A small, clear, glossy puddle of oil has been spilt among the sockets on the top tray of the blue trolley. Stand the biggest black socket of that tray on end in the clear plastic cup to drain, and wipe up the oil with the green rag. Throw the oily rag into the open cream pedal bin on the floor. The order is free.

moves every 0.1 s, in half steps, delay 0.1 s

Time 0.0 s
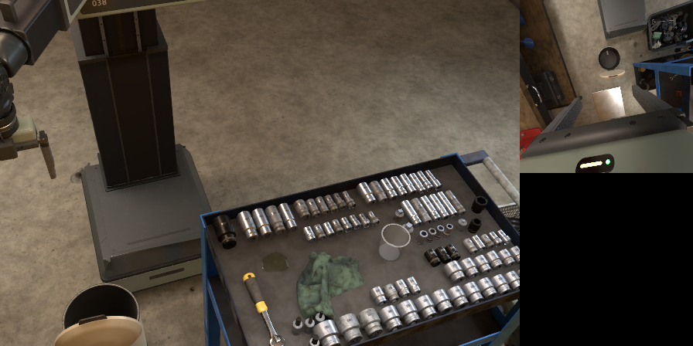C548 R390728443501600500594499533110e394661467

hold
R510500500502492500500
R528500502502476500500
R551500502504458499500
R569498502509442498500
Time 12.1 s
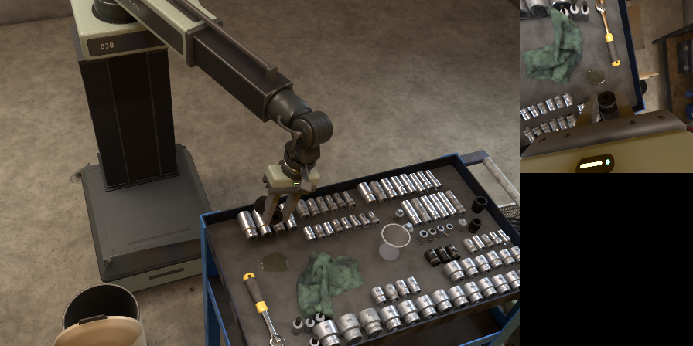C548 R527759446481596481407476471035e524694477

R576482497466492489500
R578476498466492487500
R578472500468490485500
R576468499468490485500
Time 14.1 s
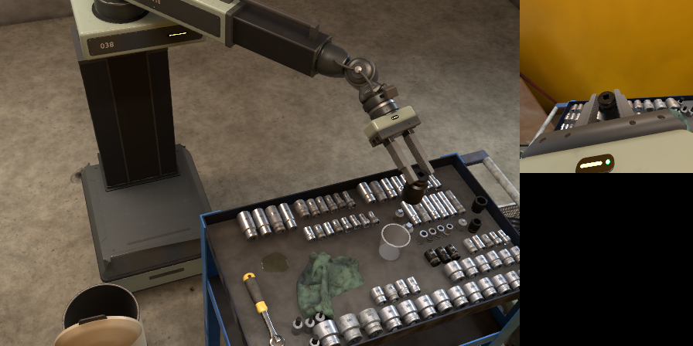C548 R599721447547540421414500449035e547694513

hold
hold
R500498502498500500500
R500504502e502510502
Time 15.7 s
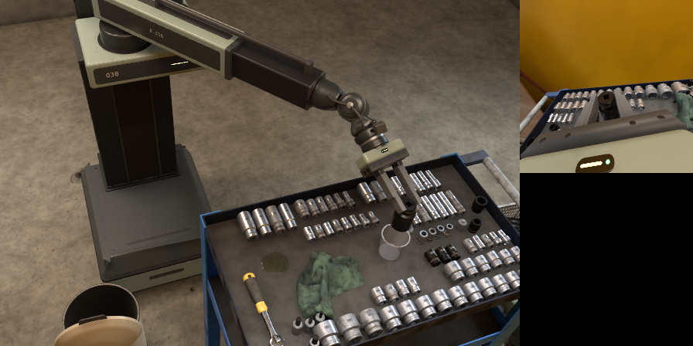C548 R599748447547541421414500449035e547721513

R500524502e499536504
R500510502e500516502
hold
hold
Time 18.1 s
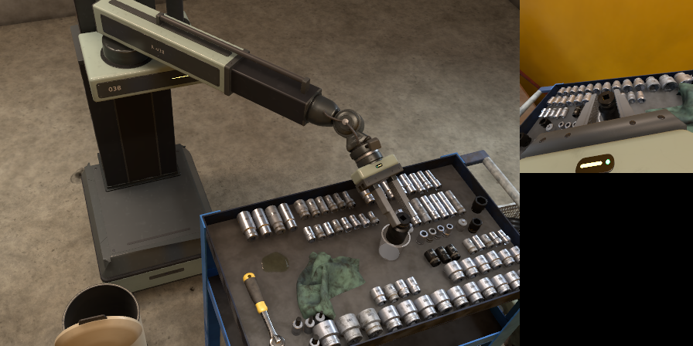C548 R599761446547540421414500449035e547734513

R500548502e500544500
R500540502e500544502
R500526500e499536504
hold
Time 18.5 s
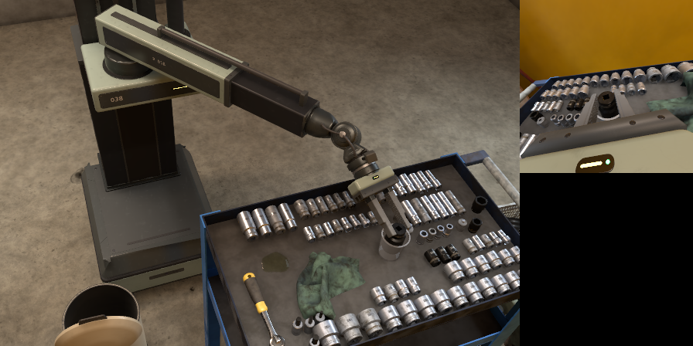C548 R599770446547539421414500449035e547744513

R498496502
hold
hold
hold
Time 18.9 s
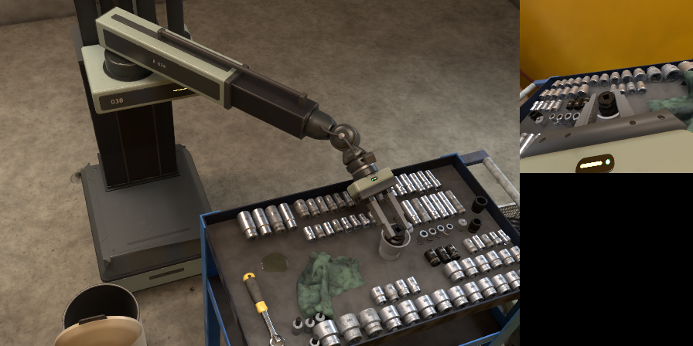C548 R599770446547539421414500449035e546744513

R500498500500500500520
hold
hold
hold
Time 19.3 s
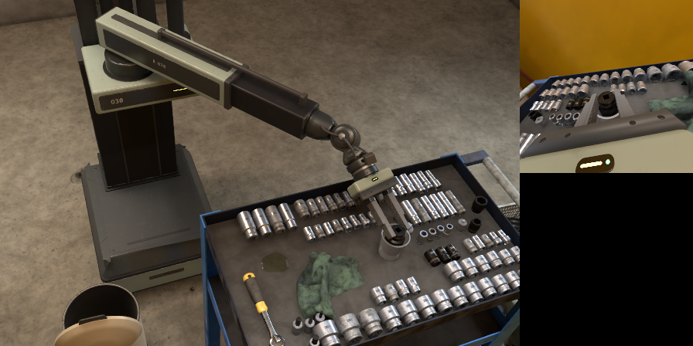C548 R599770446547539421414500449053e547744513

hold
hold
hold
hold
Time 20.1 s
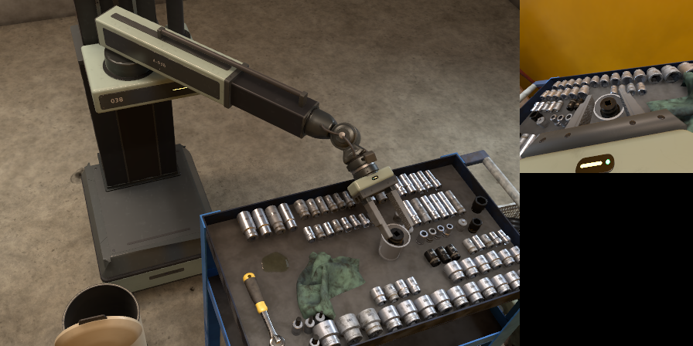C548 R599767446547539421414500449055e547741513

R500450500e500458502
R500442500e499456504
R500444502e499456504
R500446500e500456502
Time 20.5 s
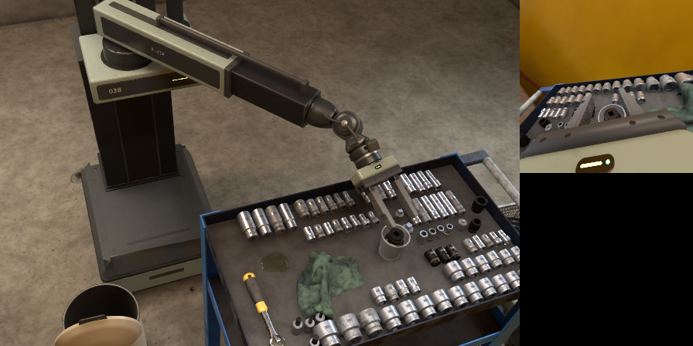C548 R599756446547538420414500449055e546731513

R500452500e500456500
R500452500e500456500
R500450500e500456500
R500450500e500456500
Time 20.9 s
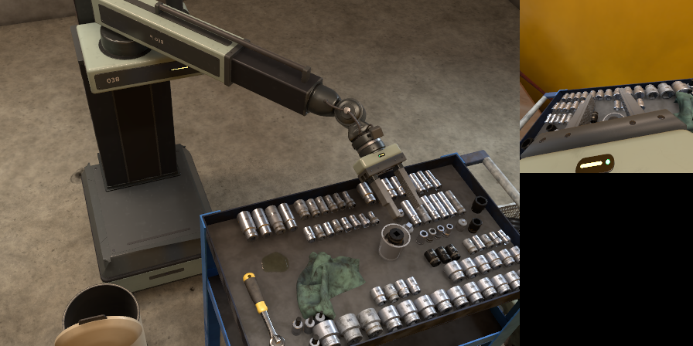C548 R599746446547538420414500449055e546721513

R500452500e500456500
R500452500e500456500
R500458500e500456498
R500470500e502464498
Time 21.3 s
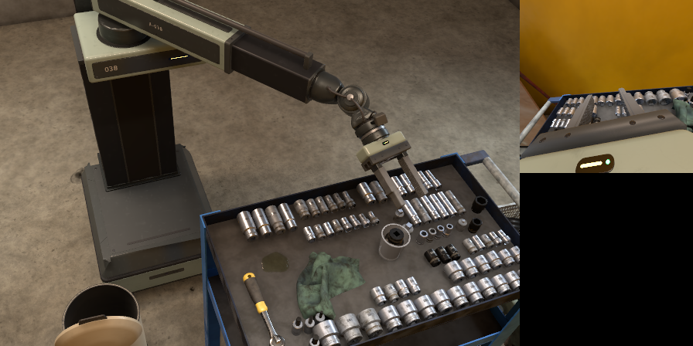C548 R599737446547538421414500449055e546711513

R500486500
hold
hold
hold
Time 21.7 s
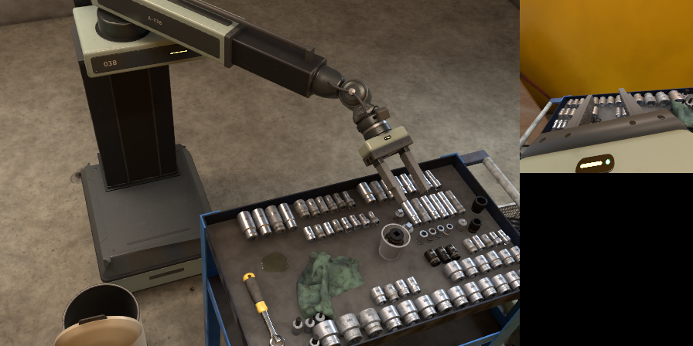C548 R599735446547539421414500449055e547709513

hold
R484514490505504503500
R467532481513508507500
R449550471522510511500
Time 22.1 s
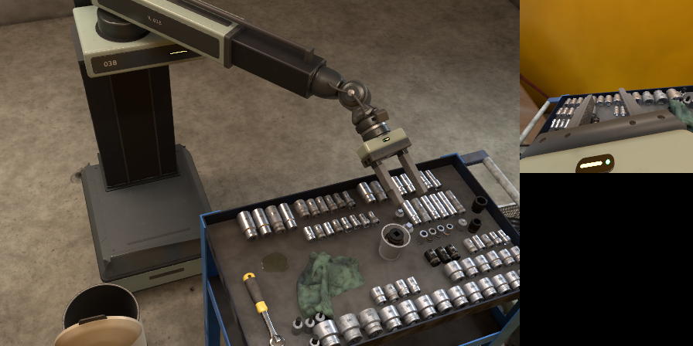C548 R595738444544544421413500451055e546709511

R436564466530512512525
R430570465534514513500
R430568465534512515500
R432566465534508513500
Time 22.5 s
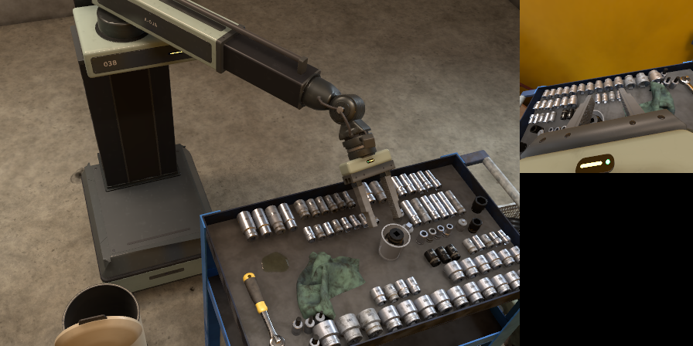C548 R581752437532564430409502460055e540709499

R432564465538508512500
R433558468537506510500
R433552468537504508500
R435544468538502504500
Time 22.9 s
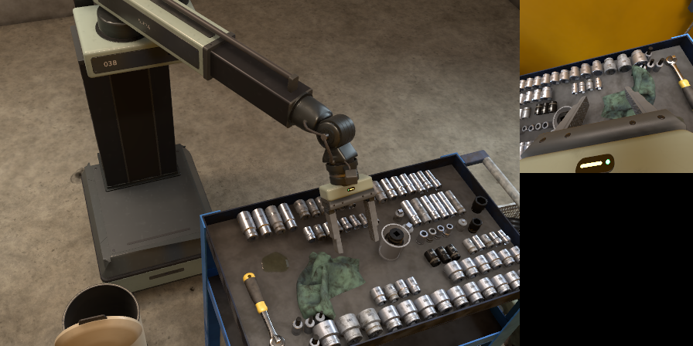C548 R566765430524583449407506464080e533709481

R439538471536500501500
R452526478529500500500
R466516485518500500500
R483508492510500500500
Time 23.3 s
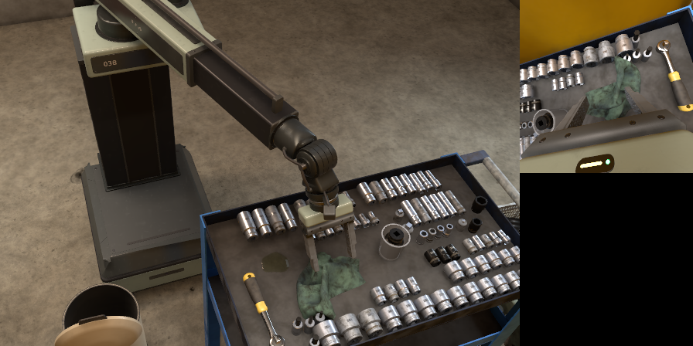C548 R556770424524592468407513466080e524709465

R495504497
hold
hold
hold
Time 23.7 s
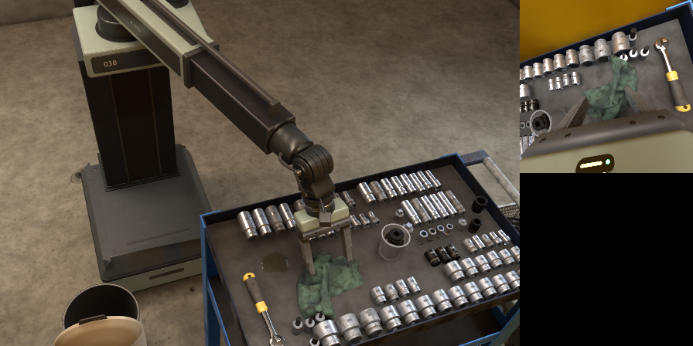C548 R555771424524592470407513466080e524709463

R500508500e502508502
R500524500e500526502
R500542500e502538498
R500552500e505544497
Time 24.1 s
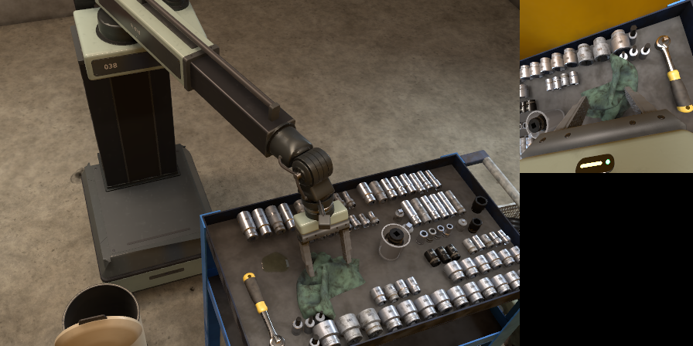C548 R555776424524592470407513466080e524714463

R500556500e505546495
R500554500e505544497
R500548502e500542500
R500538502e494542507
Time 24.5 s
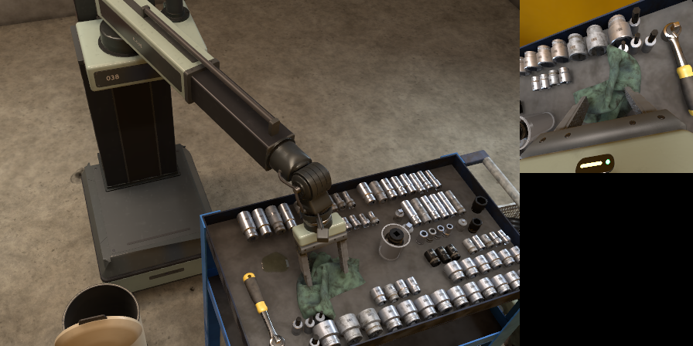C548 R555786424523593471407513466080e524724463

R500520500e497524505
hold
hold
hold
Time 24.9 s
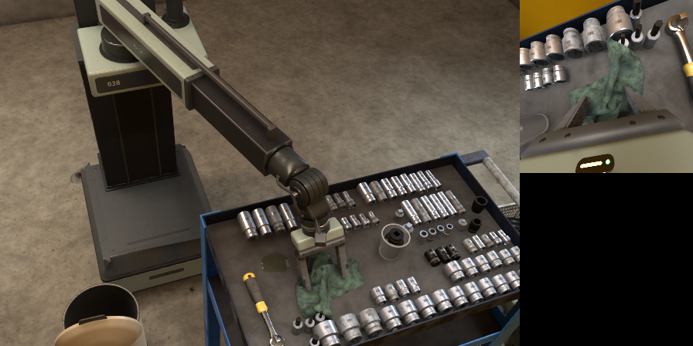C548 R555789424524592470407513466080e524727464

R500500500
hold
R500500500500500500490
R500500500500500500490
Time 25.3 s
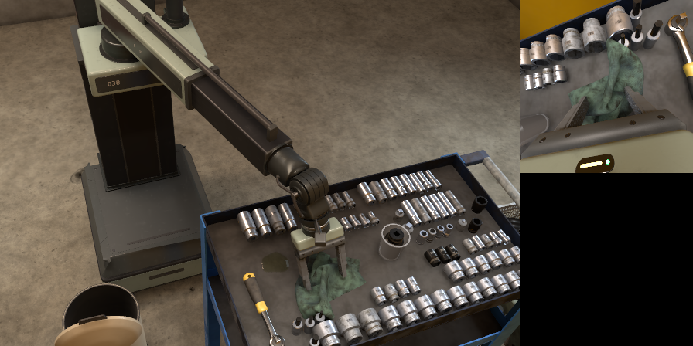C548 R555789424524592470407513466080e524727464

R500500500500500500490
hold
hold
R500500500500500500490
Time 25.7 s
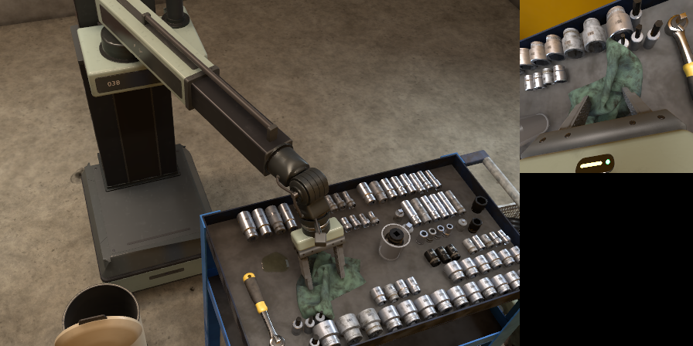C548 R555789424524592470407513466070e524727463

R500500500500500500490
R500500500500500500490
R500500500500500500490
R500500500500500500490
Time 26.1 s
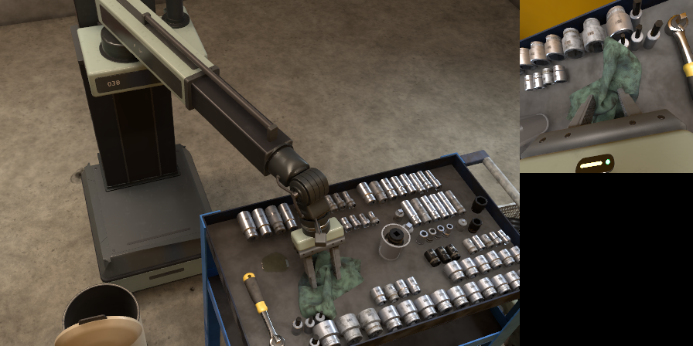C548 R555789424524592470407513466050e524727463

R500500500500500500490
R500500500500500500490
R500500500500500500490
R500500500500500500490
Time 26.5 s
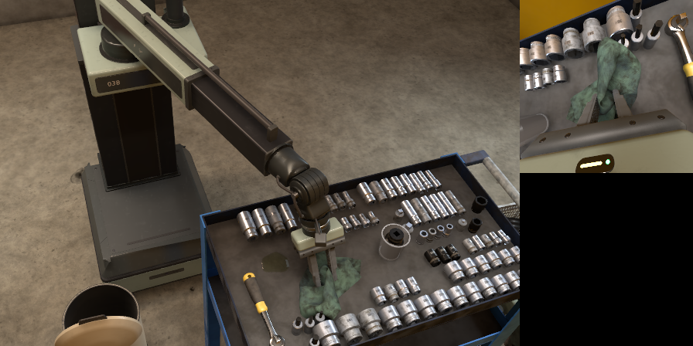C548 R555789424524592470407513466030e524727463

R500500500500500500490
R500500500500500500490
R500500500500500500490
R500500500500500500495
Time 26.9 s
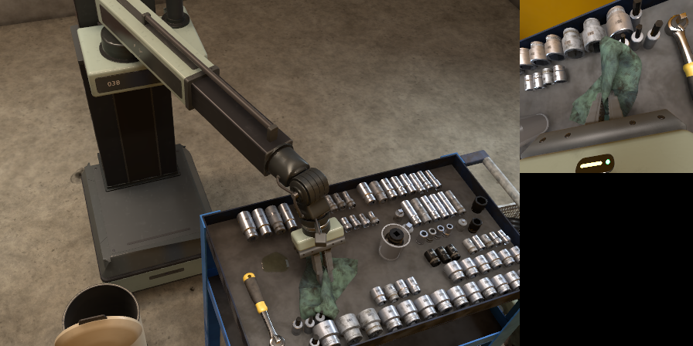C548 R555789424524592470407513466011e524727463

R500500500500500500495
hold
hold
hold
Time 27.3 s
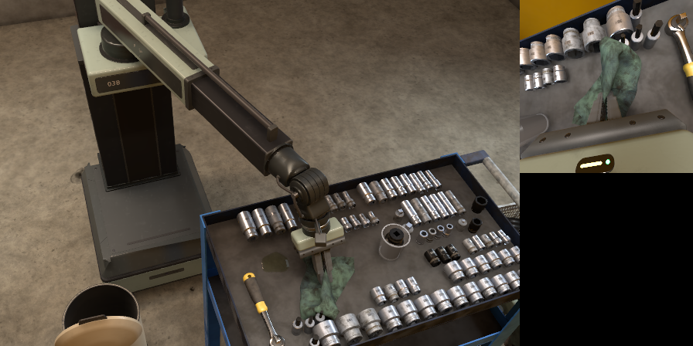C548 R555789424524592470407513466007e524727463

hold
R500496500
R500482500e500484502
R500466500e500466502
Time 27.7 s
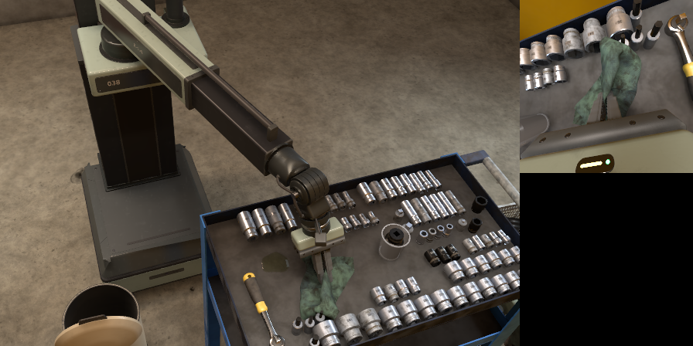C548 R555787424524592470407513466007e524725463

R500452500e497458505
R500444500e494456509
R500442500e494456509
R500444502e495456505
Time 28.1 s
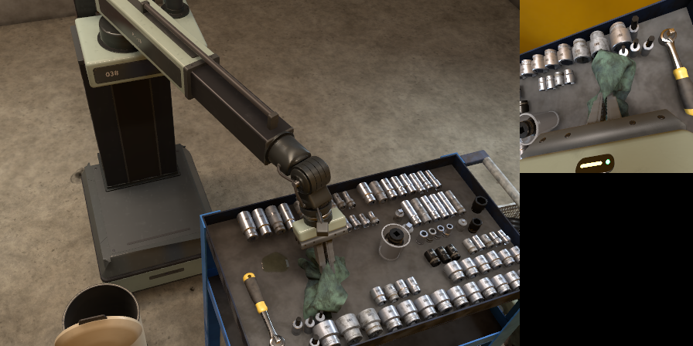C548 R555777424525592469407514466006e523715464

R500446500e497456504
R500448500e500456502
R500458500e503456495
R500474500e503470495
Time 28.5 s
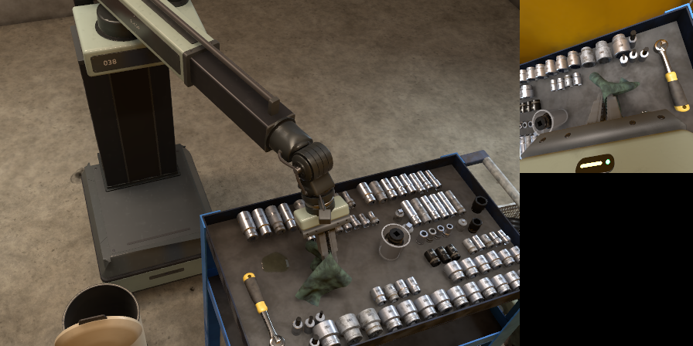C548 R555767424524592470407513466006e524705464

hold
hold
hold
hold
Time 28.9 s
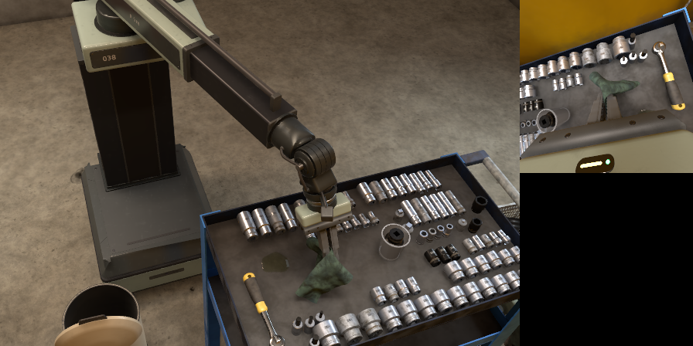C548 R555766424524592470407513466006e524704463

hold
hold
hold
hold
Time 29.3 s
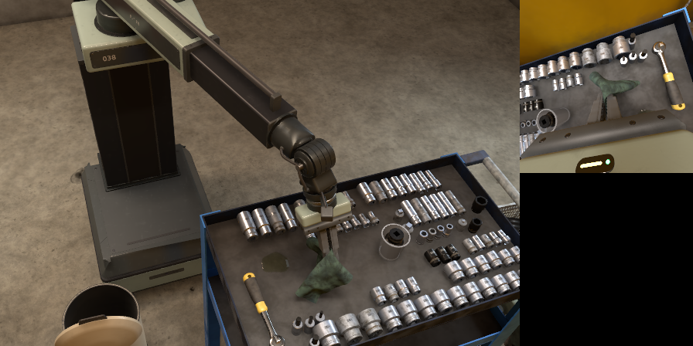C548 R555766424524592470407513466006e524704463

hold
hold
hold
hold
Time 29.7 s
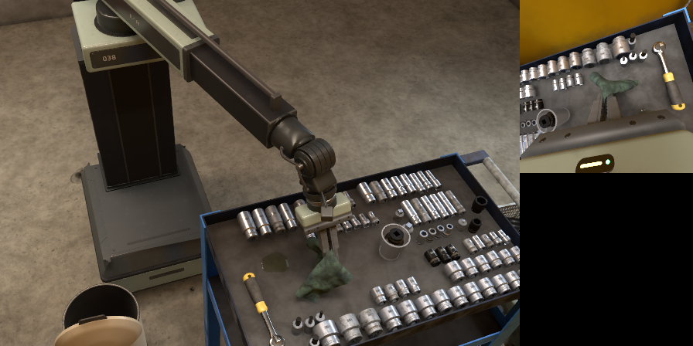C548 R555766424524592470407513466006e524704463

R481500512
R461502529502504502500
R440502543504508503500
R431504547504508503500
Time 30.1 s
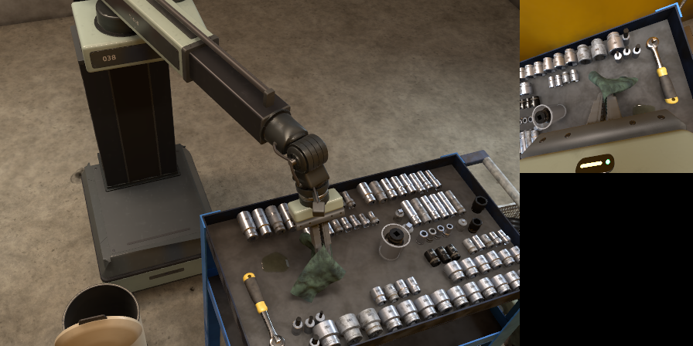C548 R548767429522593470406513469006e518704469

R438504542504508503500
R457504532504506503500
R478504516
hold
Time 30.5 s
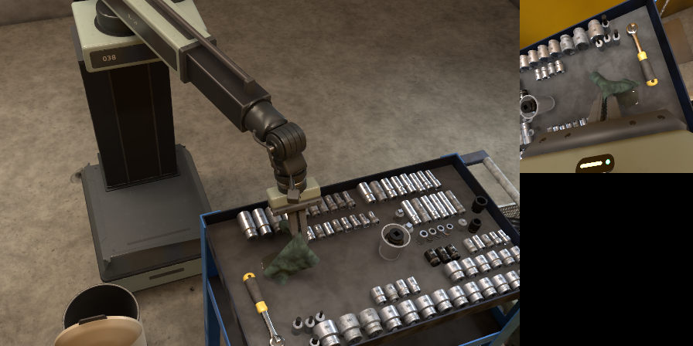C548 R538767436520594471404512473006e509704475

hold
R502500500
hold
hold
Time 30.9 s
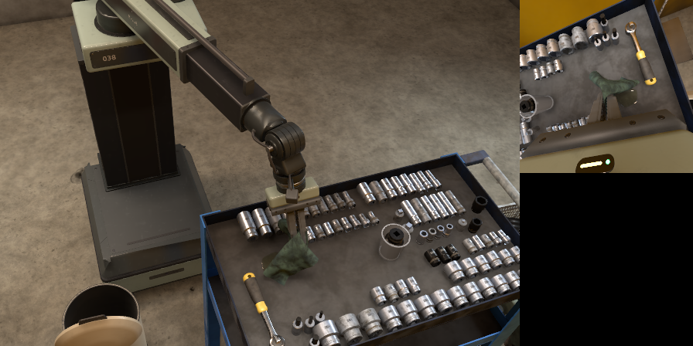C548 R538767436519594471404512473006e510704475

hold
R500508500e500508500
R500522500e500522500
R500538500e500536498
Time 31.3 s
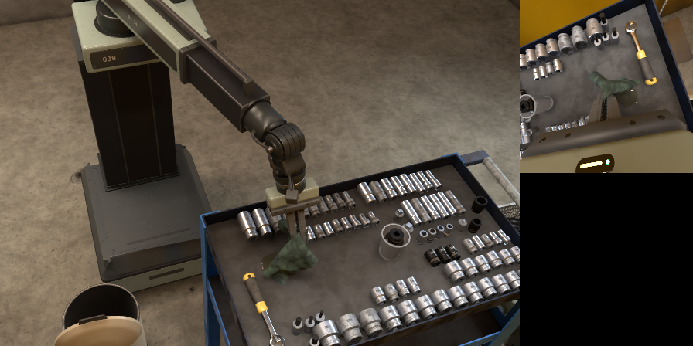C548 R538769436519594471404512473006e510706475

R500550500e503544495
R500558500e506544491
R500556500e503544495
R500552500e500544498
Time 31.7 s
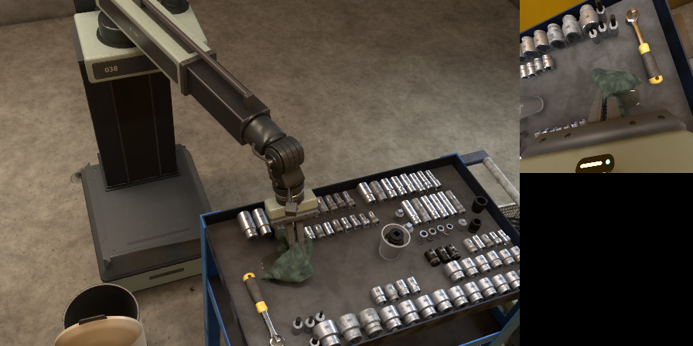C548 R538780436519594473404511473006e510716474

R500554500e500544498
R500550500e500544502
R500538500e496540507
hold
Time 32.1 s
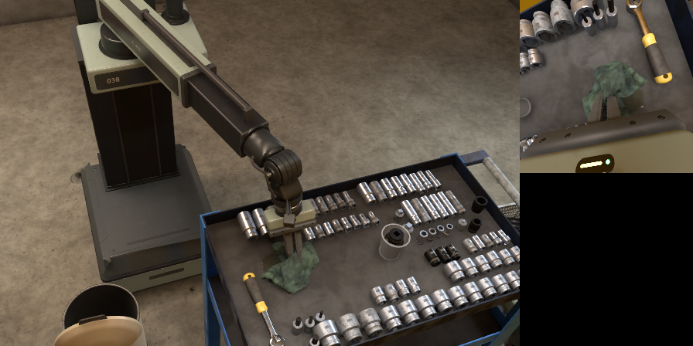C548 R538789436519594472404512473007e510726475

hold
hold
hold
hold
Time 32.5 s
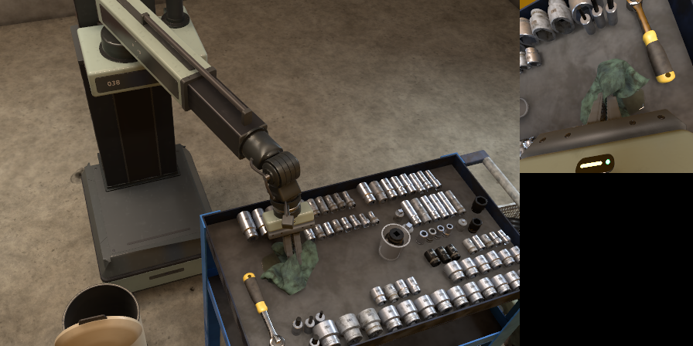C548 R538789436520594471404512473007e510727475

hold
hold
R480502479
R457500460
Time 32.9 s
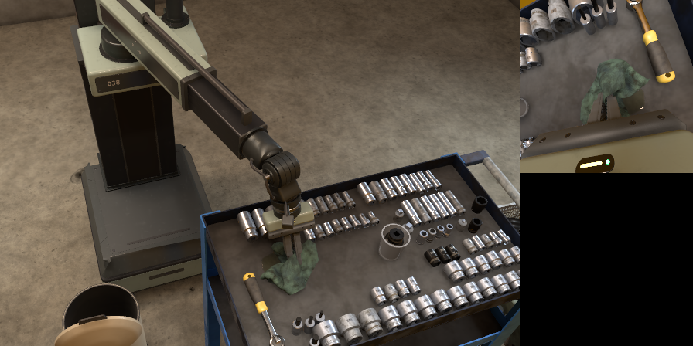C548 R536789435520594471404512473007e508727474

R438502463
R431500478
R434500501
R449502520
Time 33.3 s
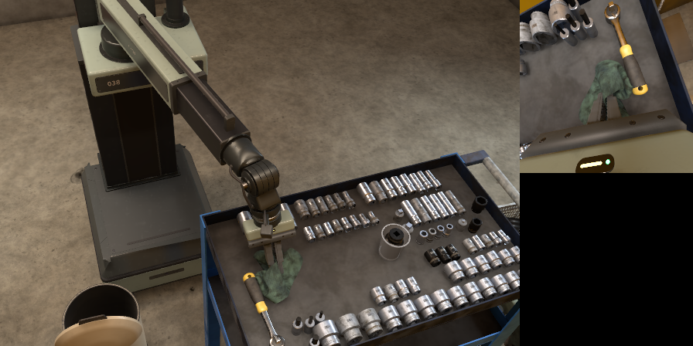C548 R523789430520594471404513473007e497727470

R491500535
R532502541
R560502535
R565500520
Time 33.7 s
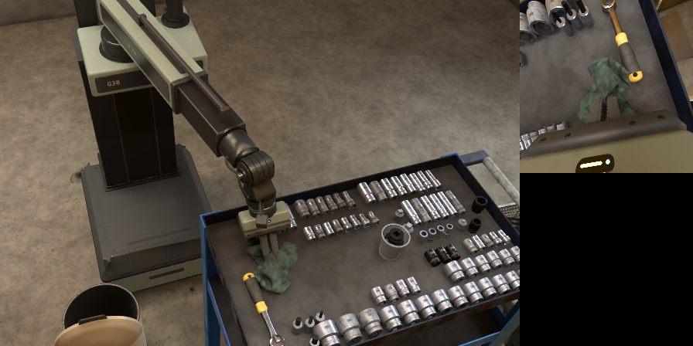C548 R527789438520594471404512473006e500727477

R547500491
R519500469
R480500461
R447500469
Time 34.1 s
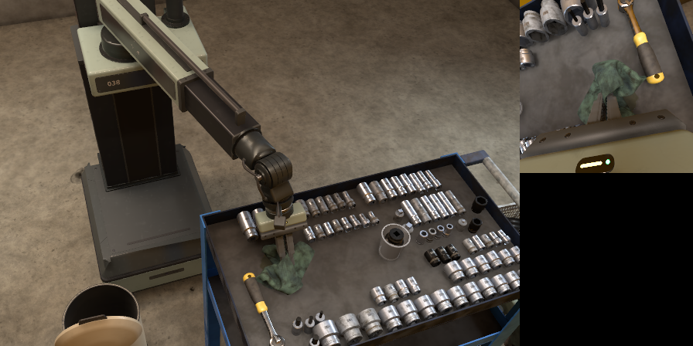C548 R532790434519594471404512473007e504727473

R430500481
R431500496
R463500523
R499500543
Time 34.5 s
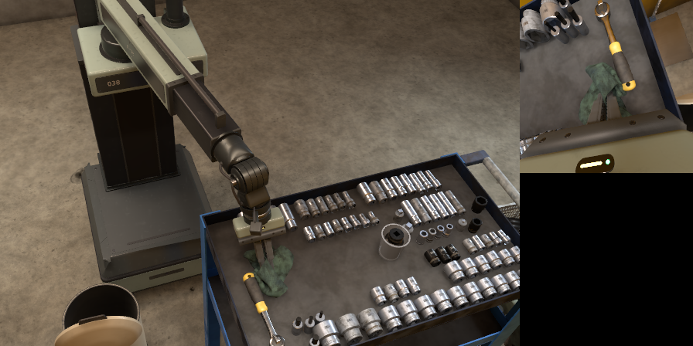C548 R520789433520594471404512473006e493727473

R536500544
R557502532
R565502511
R555500491
